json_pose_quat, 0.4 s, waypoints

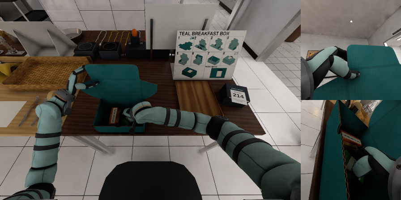R 396 109 796, 1 0 -100, 64 77 1, 42, tips 13 13 104, 17 68 105, 3 68 105. L 486 236 1025, 53 -81 -24, -56 -12 -82, 37, tips 13 -14 104, 18 -64 105, 4 -64 105. Base. Head 0 47. Camera 138 1 1351, 57 0 -82, 0 -100 0
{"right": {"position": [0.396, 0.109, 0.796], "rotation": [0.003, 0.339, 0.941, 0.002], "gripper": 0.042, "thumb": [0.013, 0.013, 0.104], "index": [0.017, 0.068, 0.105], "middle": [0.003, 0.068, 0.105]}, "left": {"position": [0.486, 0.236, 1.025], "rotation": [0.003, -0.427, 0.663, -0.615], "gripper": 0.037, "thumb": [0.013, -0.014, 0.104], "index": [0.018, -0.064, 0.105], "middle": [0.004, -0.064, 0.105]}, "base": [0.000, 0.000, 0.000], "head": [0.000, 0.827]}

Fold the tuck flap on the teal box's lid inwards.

{"right": {"position": [0.395, 0.108, 0.789], "rotation": [0.001, 0.339, 0.941, 0.000], "gripper": 0.028, "thumb": [0.015, 0.041, 0.098], "index": [0.017, 0.048, 0.101], "middle": [0.003, 0.060, 0.104]}, "left": {"position": [0.481, 0.232, 1.028], "rotation": [0.097, -0.321, 0.719, -0.608]}, "head": [0.003, 0.826]}
